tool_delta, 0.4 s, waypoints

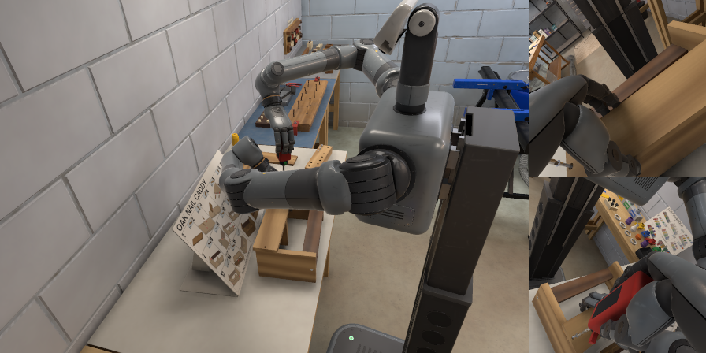R 17 587 1023, -2 100 -5, 29 -4 -96, 35, tips 17 20 124, 26 71 125, 6 72 125, -14 64 121. L -15 765 940, 0 100 -8, -95 2 31, 69, tips 17 -5 124, 28 -91 125, 6 -90 125, -16 -88 121. Base. Camera 892, -5 57 82, 100 8 0

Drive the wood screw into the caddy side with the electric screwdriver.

R501498505500500500485t509552474i497468488m500481494r500499500 L500500500500500500485t504463494i501523499m502511499r494504501 B500500500
